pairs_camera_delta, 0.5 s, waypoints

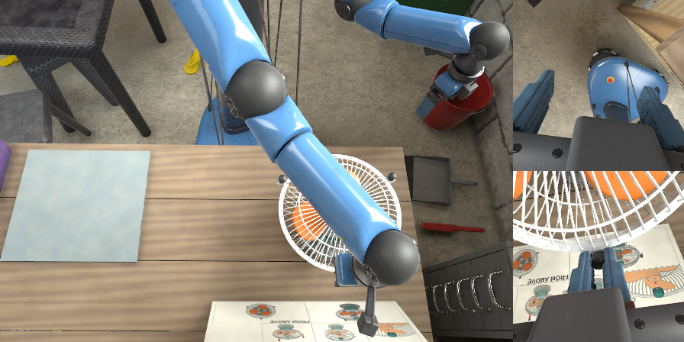R 180 204 725, -2 38 92, 100 -2 3, 14. L 460 -175 965, -2 38 92, -82 53 -23, 94. Base. Camera 918, 2 -38 -92

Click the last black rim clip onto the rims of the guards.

R: position x=+0 y=+0 z=-2 rotation rx=+0.0 ry=+0.1 rz=+0.0 grip=+12 | L: position x=+0 y=+0 z=+0
